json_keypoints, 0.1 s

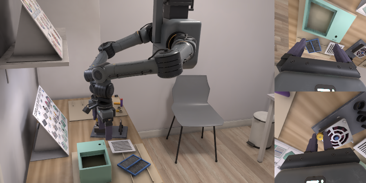R 451 -52 895, 1 0 -100, -78 63 -1, 23. L 455 370 1038, 0 0 -100, 17 -99 0, 94. Base. Camera 582 1425 1653, -24 -90 -36, -97 24 2
{"right": {"points": [450.3, -51.6, 1015.1, 467.6, -65.1, 895.2, 434.5, -38.2, 895.0]}, "left": {"points": [454.7, 369.6, 1158.3, 464.9, 313.5, 1038.4, 445.3, 425.8, 1038.3]}, "base": [0.0, 0.0, 0.000]}

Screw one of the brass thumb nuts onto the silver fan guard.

{"right": {"points": [449.7, -51.9, 1013.1, 454.4, -61.7, 893.2, 446.4, -43.1, 893.0]}, "left": {"points": [454.7, 369.6, 1158.4, 465.0, 313.4, 1038.5, 445.3, 425.7, 1038.4]}, "base": [-0.1, 0.1, 0.000]}
